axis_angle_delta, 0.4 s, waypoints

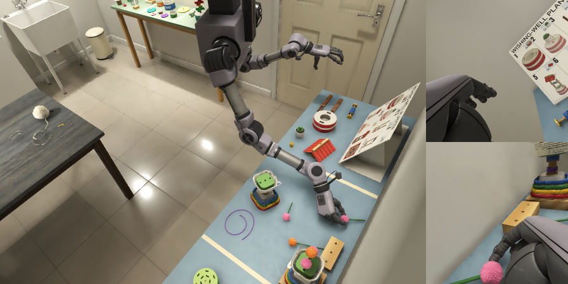R 616 -487 23, 70 -4 -71, -6 -100 0, 13, tips 14 27 124, 22 65 125, 5 43 70, -11 40 62, -27 37 57. L 450 307 220, 49 12 -87, -87 12 -47, 96, tips 15 22 118, 27 -115 120, 5 -117 119, -17 -116 115, -42 -112 96. Base. Camera 448 -1150 1151, -33 60 -73, 93 35 -13

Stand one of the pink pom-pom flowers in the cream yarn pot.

right position: 0.0 0.0 4.5; gripper: 0.0; thumb: 0.3 1.7 -0.4; index: -0.1 -1.6 -0.5; middle: 0.0 0.0 -0.4; ring: 0.0 0.1 -0.4; little: 0.0 0.0 -0.3
left position: 0.0 0.0 0.0; thumb: 0.0 0.1 0.0; index: 0.0 -0.3 -0.3; middle: 0.0 0.0 0.1; ring: 0.0 0.1 0.1; little: 0.0 0.0 0.0
base: 0.0 0.0 0.0
